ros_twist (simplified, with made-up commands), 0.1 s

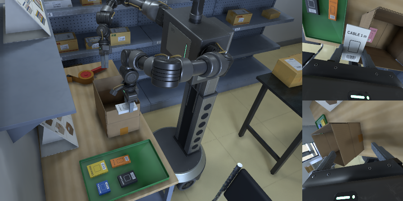R 464 -264 241, 21 55 -81, -4 -82 -57, 110. L 470 135 260, 0 0 -100, -5 -100 0, 53. Base. Camera 807 938 1123, -36 -63 -68, -89 45 6

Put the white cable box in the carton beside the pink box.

right_twist: {linear: {x: 0.000, y: 0.000, z: 0.000}, angular: {x: 0.00, y: 0.00, z: 0.00}}
right_gripper: {position: 0.110}
left_twist: {linear: {x: -0.020, y: -0.257, z: 0.004}, angular: {x: 0.00, y: 0.00, z: 0.00}}
left_gripper: {position: 0.046}
cmd_vel: {linear: {x: 0.000, y: 0.000}, angular: {z: 0.00}}
